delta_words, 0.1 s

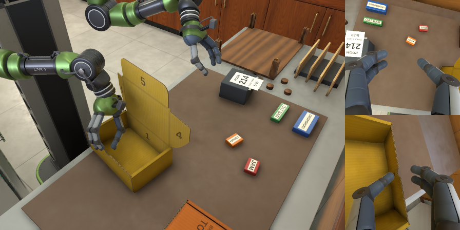R -196 618 532, -4 70 -71, -67 -54 -50, 33, tips 0 -25 146, 12 24 147, -12 25 147. L 121 491 757, 48 80 -35, -54 -4 -84, 59, tips 0 39 145, 12 -37 146, -12 -38 146. Base. Camera 733, 0 68 73, 100 0 0

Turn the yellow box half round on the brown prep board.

R right 41 up 8 near 30 tipaway 2 ccw 20 tipleft 11 open 1t500500500i500500500m500500500 L right 1 open 1t500500500i500500500m500500500 B500500500
